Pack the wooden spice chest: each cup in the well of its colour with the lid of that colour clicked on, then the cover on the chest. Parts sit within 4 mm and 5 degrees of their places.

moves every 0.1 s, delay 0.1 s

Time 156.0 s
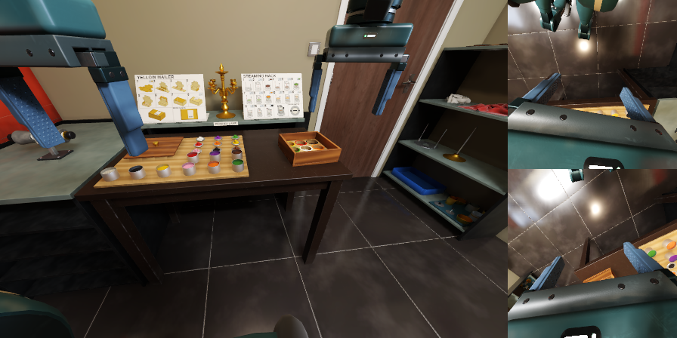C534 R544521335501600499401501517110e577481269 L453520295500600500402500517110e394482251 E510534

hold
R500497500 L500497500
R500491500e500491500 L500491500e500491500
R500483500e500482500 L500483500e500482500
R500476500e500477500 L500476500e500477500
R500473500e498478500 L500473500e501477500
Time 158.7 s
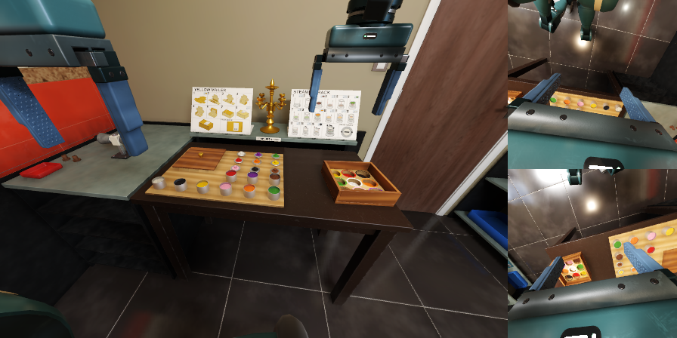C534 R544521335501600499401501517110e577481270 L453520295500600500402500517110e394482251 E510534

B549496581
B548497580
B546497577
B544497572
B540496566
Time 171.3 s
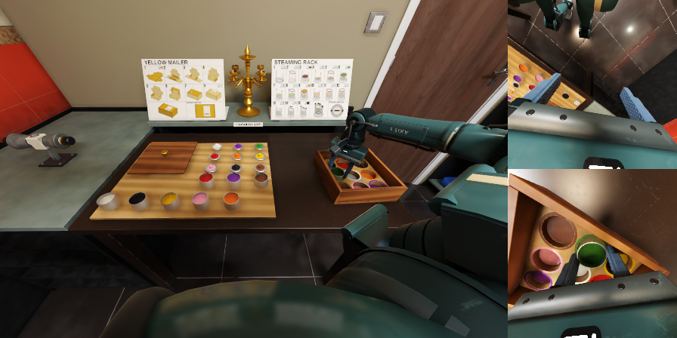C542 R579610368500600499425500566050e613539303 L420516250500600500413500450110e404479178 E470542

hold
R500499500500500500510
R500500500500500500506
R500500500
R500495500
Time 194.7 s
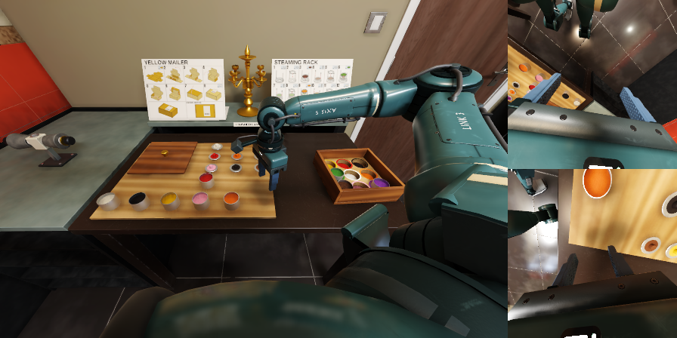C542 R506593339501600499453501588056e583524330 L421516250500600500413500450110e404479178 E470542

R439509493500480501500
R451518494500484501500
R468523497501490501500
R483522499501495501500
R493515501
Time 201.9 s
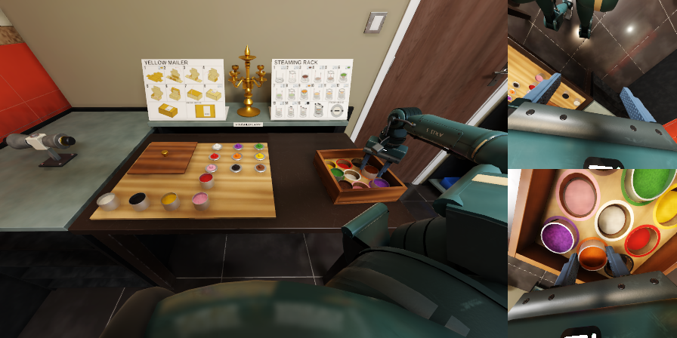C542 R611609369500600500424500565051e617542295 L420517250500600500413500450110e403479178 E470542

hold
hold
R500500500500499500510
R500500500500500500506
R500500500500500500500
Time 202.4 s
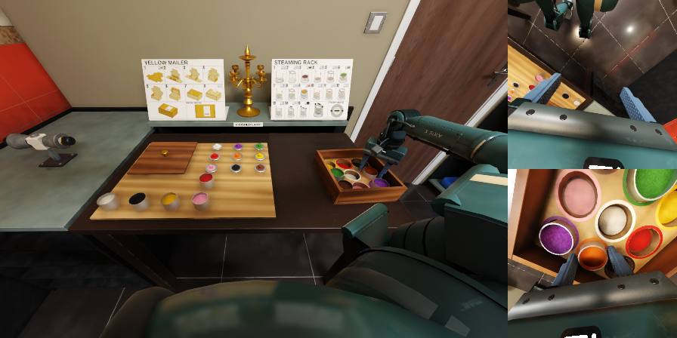C542 R611610369500600500424500565060e617542295 L420517250500600500413500450110e403479178 E470542

R500495500
R500487500
R499477500e501504497
R497469500e501503497
R489469499e500502499
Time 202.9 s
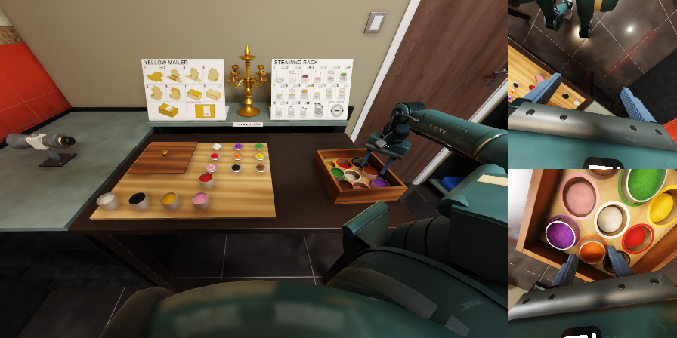C542 R611603369500600500424500565057e617542294 L420516250500600500413500450110e403479178 E470542

R476475498
R460484498499501500500
R446492497
R438497497500501500500
R434499496
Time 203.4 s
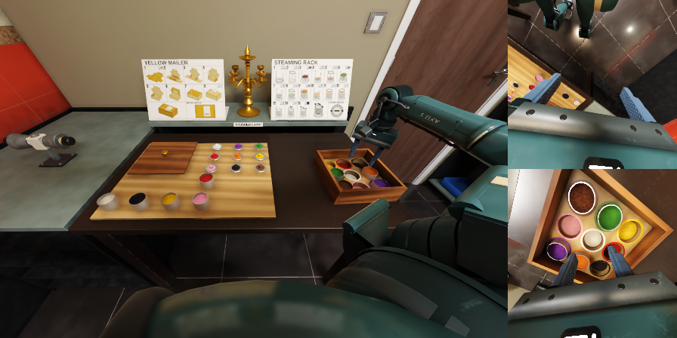C542 R591594368501600500424501566057e617542296 L420517250500600500413500450110e403479178 E470542

R434500496500501501500
R433500497
R433500497500501501500
R433500496
R434500496500501500500e470483533
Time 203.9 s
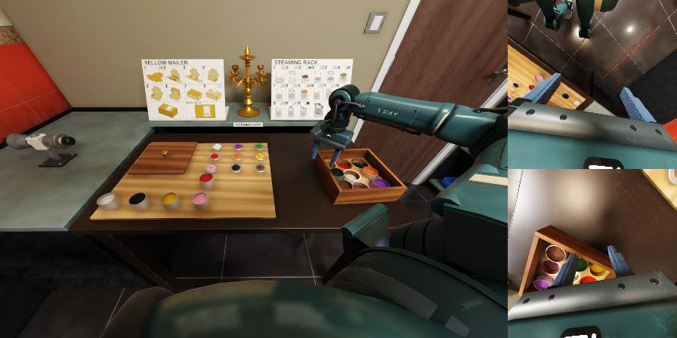C542 R556594365500600500426500567057e609535309 L420517250500600500413500450110e403479178 E470542

R433499497e463480535
R433499497500501501500e459480533
R434500496500501501500e455485531
R434500496500501501500
R433499496500501501500
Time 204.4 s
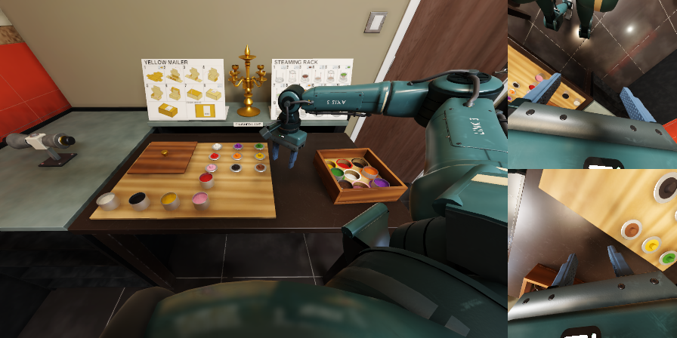C542 R521593363501600500427501568057e589526326 L420516250500600500413500450110e404479178 E470542

R433499496
R433500496500501500500
R434500496
R434500495500501501500e441496508
R435501495500501501500
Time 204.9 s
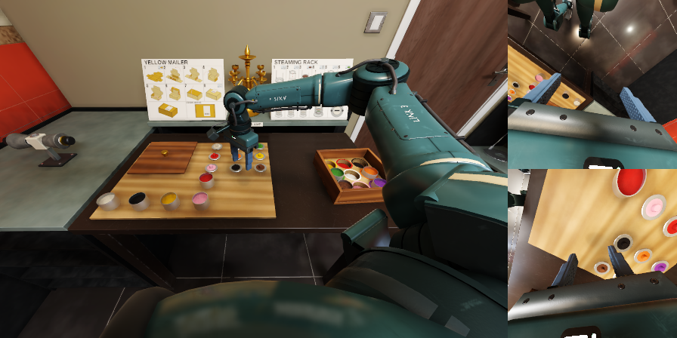C542 R486593361501600499428501569057e559523337 L420516250500600500413500450110e404479178 E470542

R436504496
R444511497500501500500
R456519497
R472522499
R487521500501500501500
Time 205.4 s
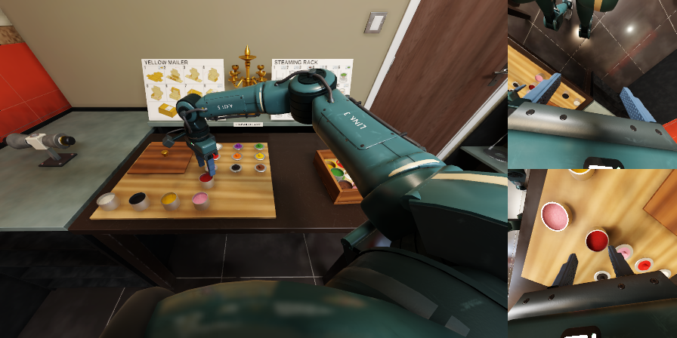C542 R457599358501600499429501571057e529527337 L420516250500600500413500450110e404479178 E470542

R496514501
hold
hold
R501500500
hold
hold
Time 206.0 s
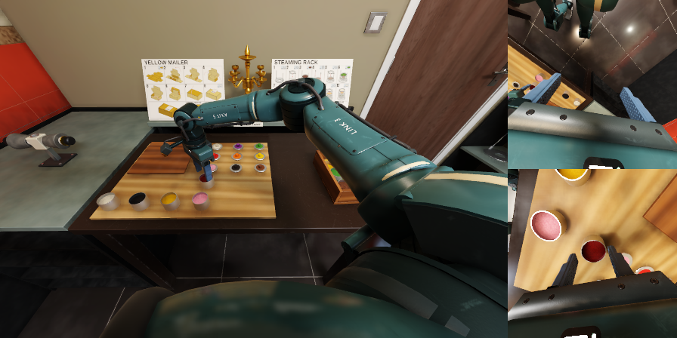C542 R455604358500600500429500571057e525531336 L420516250500600500413500450110e404479178 E470542

R500501501500500500509
R500505500
R500509500
R500513500
R499515500
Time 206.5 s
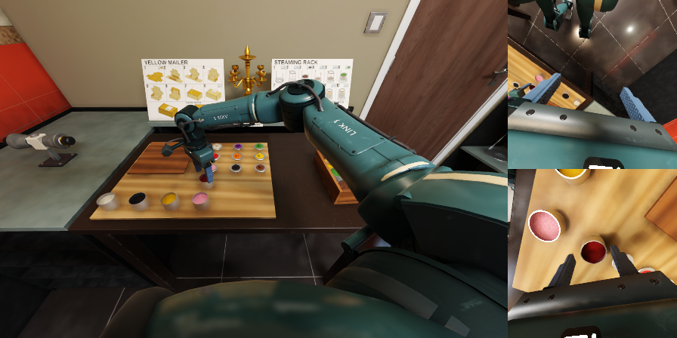C542 R455606358500600500429500571066e525532336 L420516250500600500413500450110e404479178 E470542

R499512500
R500506500
R500502500
hold
hold
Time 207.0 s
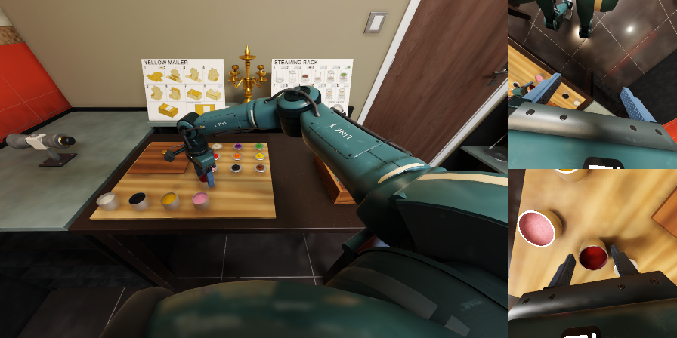C542 R455611359500600500429500571066e524534336 L420516250500600500413500450110e403479178 E470542

hold
R500500500500500500475
hold
hold
hold
hold
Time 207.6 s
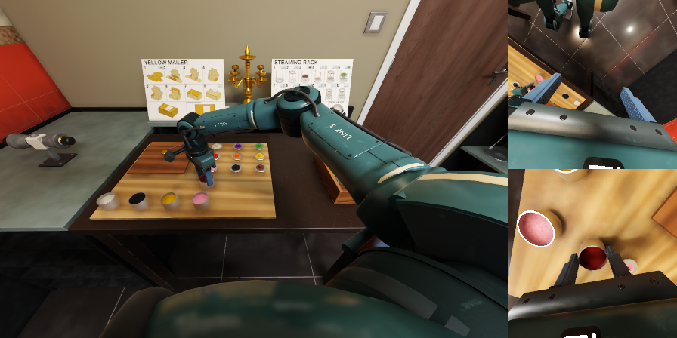C542 R455611359500600500429500571051e524534336 L420516250500600500413500450110e404479178 E470542

hold
R500496500
R500488500
R503475500
R509463501
R521458504
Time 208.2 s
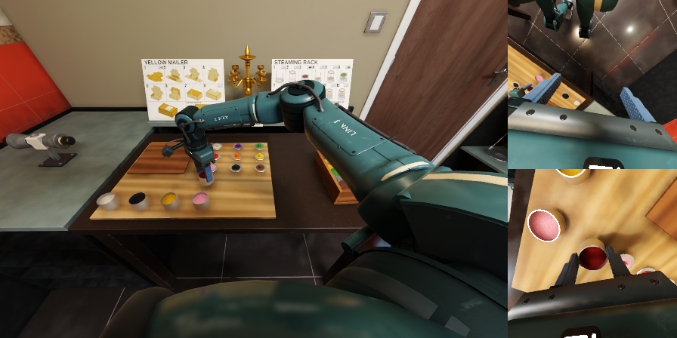C542 R456604359500600500429500571051e525532336 L420516250500600500413500450110e404479178 E470542

R534462506
R548472509500499500500e548479503
R559484511
R565493512
R568498512499499499500
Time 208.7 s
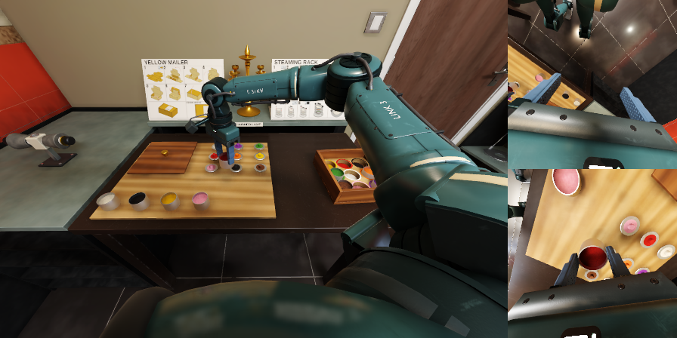C542 R479589363499600500429499570051e546521338 L420516250500600500413500450110e404479178 E470542

R568499512500498499500
R569500512
R568500512500499500500e552505483
R568501512e549507480
R568500512500499499500e545509478
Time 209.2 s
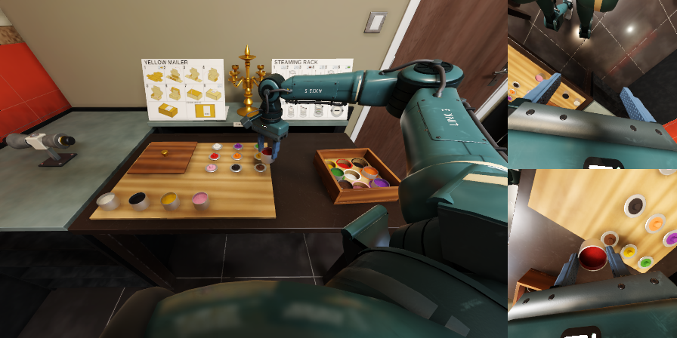C542 R515588369499600500427499568051e577523332 L420516250500600500413500450110e403479178 E470542

R568500512500499499500e540510477
R568500512e536510476
R568500512500499499500
R568500512500498499500
R567500512
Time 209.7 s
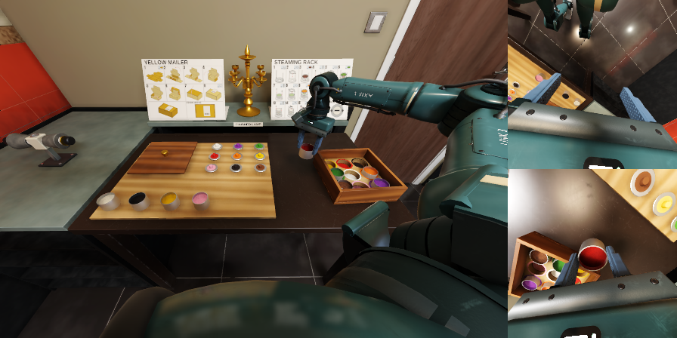C542 R551588376500600500426500567051e598528320 L420516250500600500413500450110e403479178 E470542

R567500512500499500500
R568501512
R562504511500499500500
R551510509
R536519507500499499500
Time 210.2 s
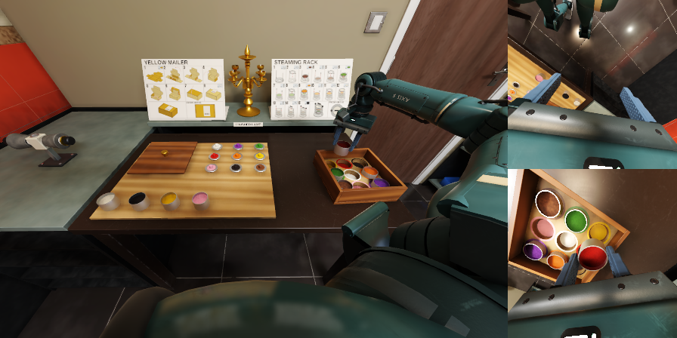C542 R585589382499600499424500565051e607534311 L420516250500600500413500450110e403479178 E470542

R521529504
R509531502
R502527501
R500517501
hold
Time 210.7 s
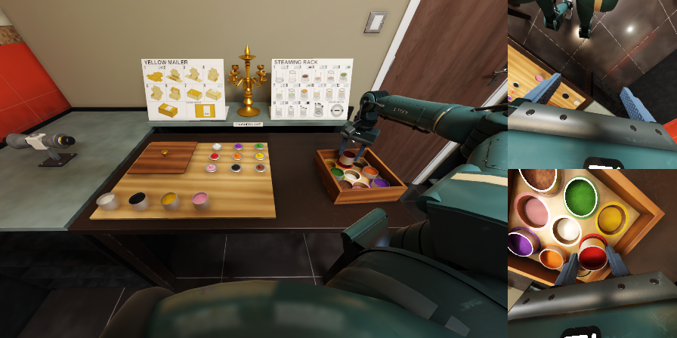C542 R593603384500600499424501565051e607536311 L420516250500600500413500450110e404479178 E470542

hold
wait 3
R500501500
R500503501
R500505501
R500506501
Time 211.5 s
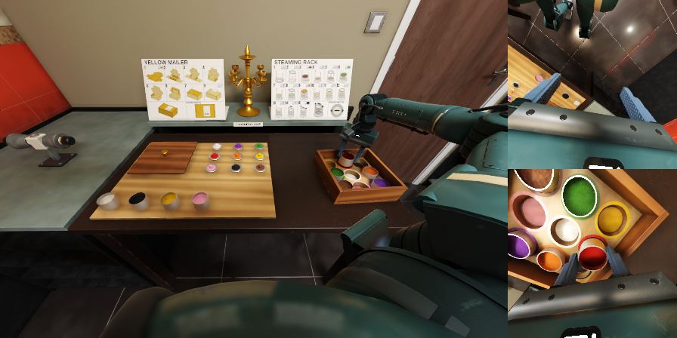C542 R593604384500600499424500565051e607536312 L420516250500600500413500450110e404479178 E470542

R500506500
R500505500
R500505500
R500506500
R500506500
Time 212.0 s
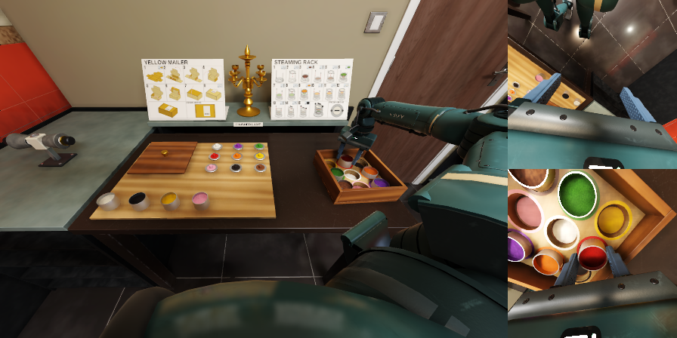C542 R593608384500600499424500565051e606536312 L420516250500600500413500450110e404479178 E470542

R500505500
R500504500
R500503500
hold
hold
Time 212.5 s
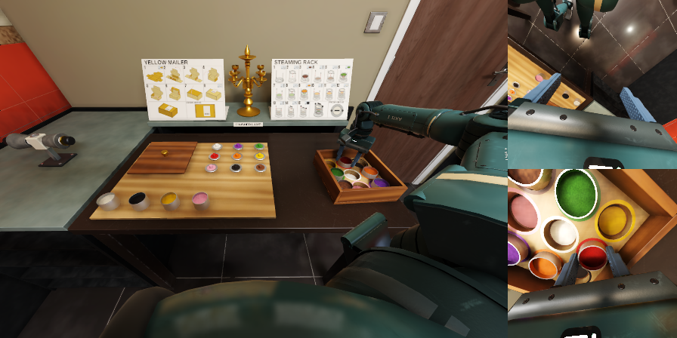C542 R593610384500600499424500565051e606536313 L420516250500600500413500450110e404479178 E470542

R500499500500500500510
R500500500500500500506
R500500500
R500495500
R500487500
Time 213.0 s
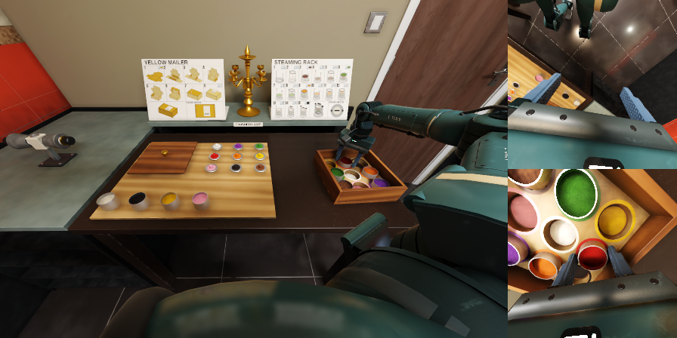C542 R593610384500600499424500565057e606536313 L420516250500600500413500450110e404479178 E470542

R499477500
R498467499
R489467496
R476474491
R461484486500501500500
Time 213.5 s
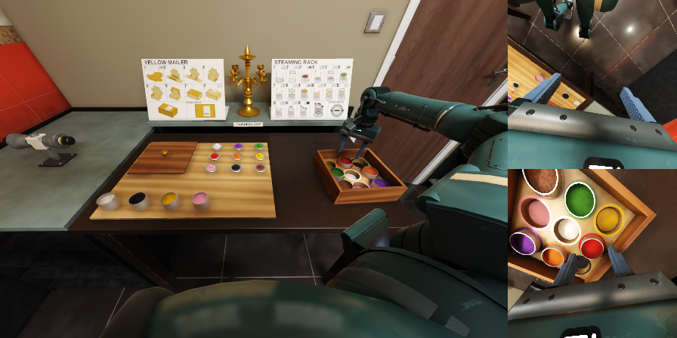C542 R591598384500600500424500565057e608535311 L420516250500600500413500450110e404479178 E470542

R448492482e498496501
R440497480500501500500e494494506
R436499479e491493509
R435501478500501500500e487492514
R435500478
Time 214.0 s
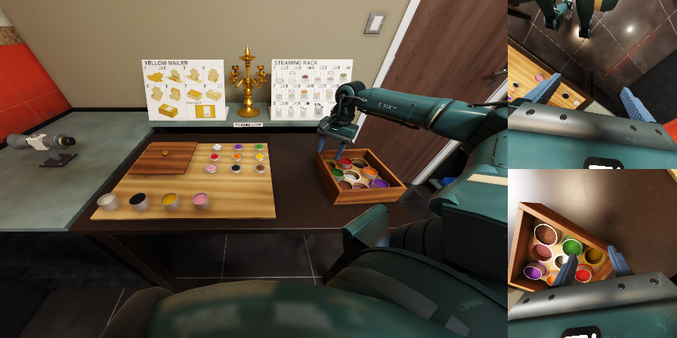C542 R564593374500600500425500566057e606534312 L420517250500600500413500450110e403479178 E470542

R435500478499501501500
R435500478499501501500
R435500478
R435500479500501501500e464486525
R435500478500502501500e457484525
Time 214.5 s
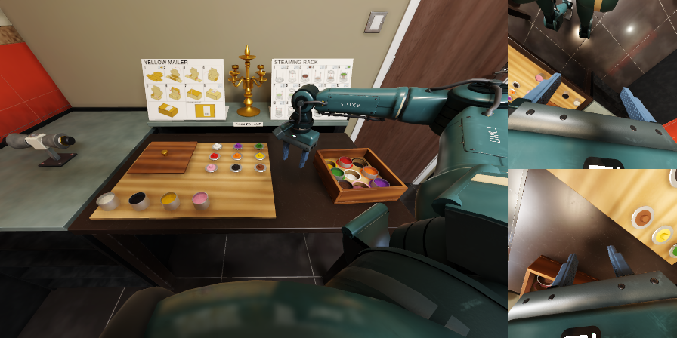C542 R530593362501600500426501567057e594528323 L420516250500600500413500450110e404479178 E470542

R436500478
R435500478
R435500478500501501500
R435499478
R436499478500501500500e440495510
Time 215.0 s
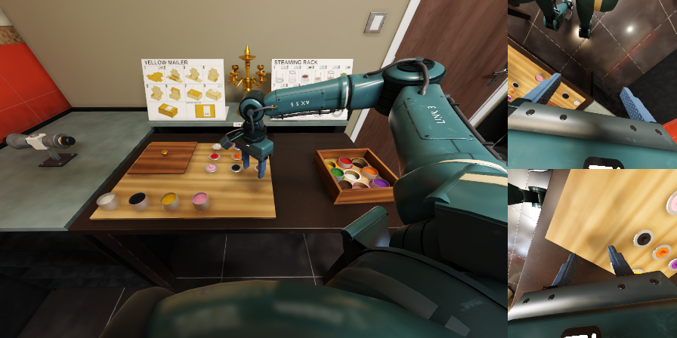C542 R496593350500600500427500569057e568522335 L420516250500600500413500450110e404479178 E470542

R437501478500501500500e439495505
R438505478500501501500
R445511481500501501500
R457519486
R473523491
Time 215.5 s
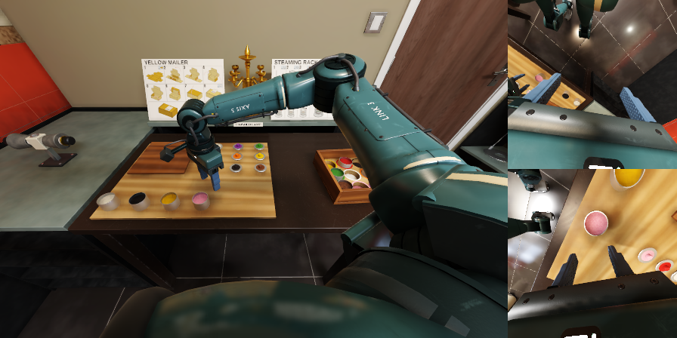C542 R464595339501600500429501570057e537522337 L420516250500600500413500450110e404479178 E470542

R487522496
R496515499
hold
hold
hold
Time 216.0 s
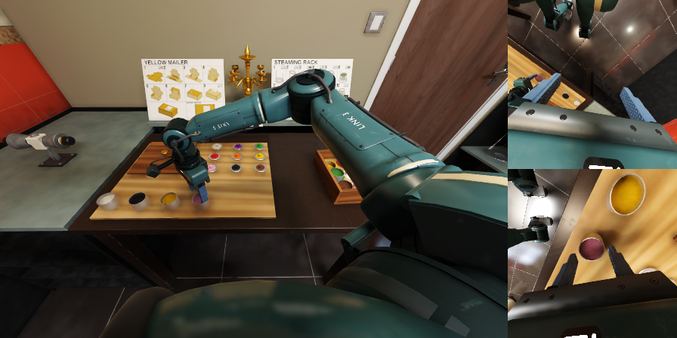C542 R456604336500600500429500570057e528527337 L420516250500600500413500450110e404479178 E470542

hold
R500504500500501500509
R501509500
R501514500
R501514501
R501511500
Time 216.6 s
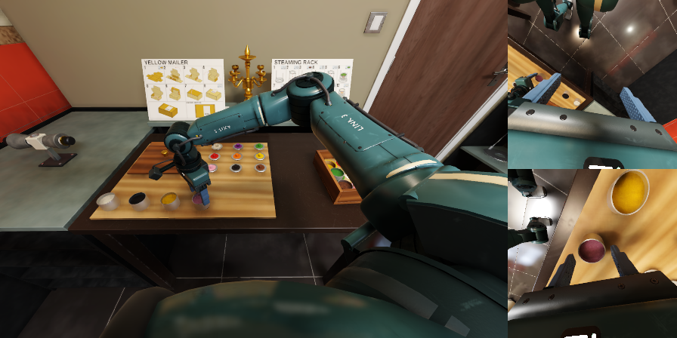C542 R457607336500600500430500571066e528529337 L420516250500600500413500450110e404479178 E470542

R501506500
R500502500
hold
hold
R500500500500500500475
hold
